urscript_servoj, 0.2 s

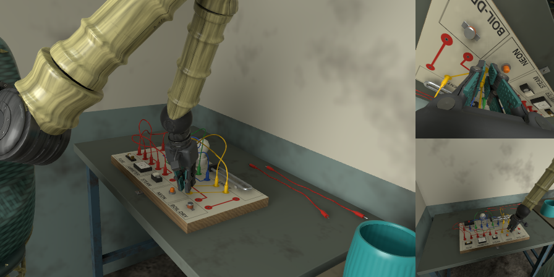R joints 155 34 -4 143 -120 -24 94, 508 -327 77, 30 1 -95, -2 100 0, 10. Torso joints 574. Base. Camera -362 -818 566, 85 42 -33, 46 -89 5
servoj([2.6997, 0.5879, -0.0653, 2.5043, -2.0945, -0.4226, 1.6437])
rq_move(231)
set_torso([0.574])
set_base([0.000, 0.000, 0.0000])

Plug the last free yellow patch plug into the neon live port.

servoj([2.6797, 0.6123, -0.0549, 2.5031, -2.1206, -0.4464, 1.6559])
rq_move(255)
set_base([0.000, 0.000, -0.0002])
